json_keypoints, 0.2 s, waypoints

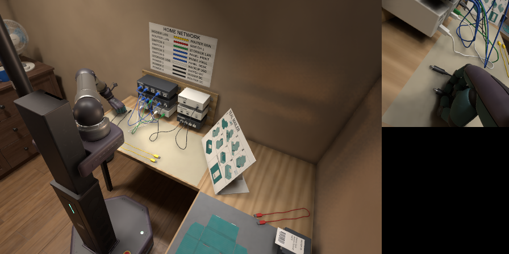R 556 316 -2, 14 0 -99, -2 -100 0, 0, tips 18 35 105, 19 56 107, 6 44 72, -10 40 64, -21 39 57. Base. Camera -411 -650 997, 71 29 -64, 45 -89 9
{"arm": {"points": [538.9, 316.6, 116.4, 555.9, 326.4, -2.4, 555.6, 306.0, -2.4], "thumb": [18.0, 34.7, 105.1], "index": [18.7, 56.5, 107.1], "middle": [6.5, 43.5, 71.6], "ring": [-9.7, 40.2, 63.5], "little": [-21.4, 39.3, 57.2]}, "base": [0.0, 0.0, 0.000]}

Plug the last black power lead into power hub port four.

{"arm": {"points": [538.9, 316.6, 116.5, 555.9, 326.2, -2.3, 555.6, 306.2, -2.3], "thumb": [17.9, 39.7, 103.1], "index": [19.6, 51.2, 104.9], "middle": [6.5, 43.5, 68.6], "ring": [-9.7, 40.2, 60.5], "little": [-20.4, 39.3, 55.7]}}
